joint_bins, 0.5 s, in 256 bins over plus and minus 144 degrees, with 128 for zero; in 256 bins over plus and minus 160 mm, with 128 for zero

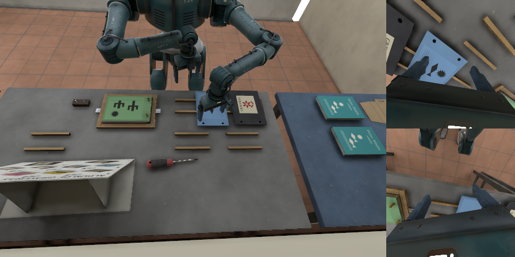R joints 82 3 -84 108 83 -98 78, 309 67 943, 2 1 -100, -44 90 0, 100. L joints 87 35 -85 84 88 -93 -104, 523 174 942, -2 0 -100, 45 -89 0, 100. Torso joints 376. Base. Camera 987 47 1583, -52 6 -85, 1 100 7

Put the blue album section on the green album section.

128 128 128 128 128 128 128 232 128 128 128 128 128 128 128 232 128 121 198 121
